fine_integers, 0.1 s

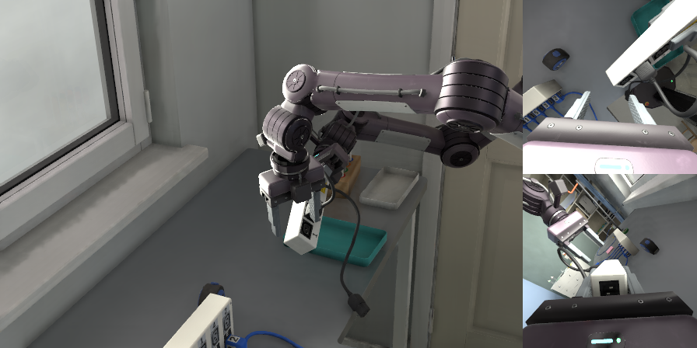R 580 131 967, 14 98 -15, 74 -20 -64, 45. L 569 284 985, -1 -16 -99, -76 -64 11, 70. Camera 287 1431 1690, 26 -85 -45, -96 -27 -4
58043,13102,96663,-16649,-6311,-7326,4546,56884,28361,98543,27134,-12512,824,6976

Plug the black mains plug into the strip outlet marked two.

58599,13470,97059,-16790,-5383,-6001,3586,56705,28998,98217,26245,-13987,2651,7476
